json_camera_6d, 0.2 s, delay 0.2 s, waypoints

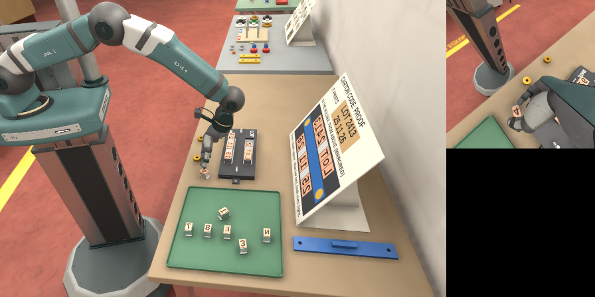R -63 48 914, -25 97 3, -20 -8 98, 19, tips 15 23 124, 15 71 125, 6 44 74. Base. Camera 671, -5 -77 -63
{"arm": {"position": [-0.063, 0.048, 0.914], "rotation": [-0.949, -0.235, -0.212, -0.198, -0.081, 0.977], "gripper": 0.019, "thumb": [0.015, 0.023, 0.124], "index": [0.015, 0.071, 0.125], "middle": [0.006, 0.044, 0.074]}, "base": [0.000, 0.000, 0.000]}

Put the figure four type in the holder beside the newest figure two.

{"arm": {"position": [-0.063, 0.049, 0.912], "rotation": [-0.890, -0.345, 0.299, 0.308, 0.030, 0.951], "gripper": 0.019, "thumb": [0.016, 0.023, 0.124], "index": [0.015, 0.071, 0.125], "middle": [0.007, 0.044, 0.074]}, "base": [-0.001, 0.000, 0.000]}
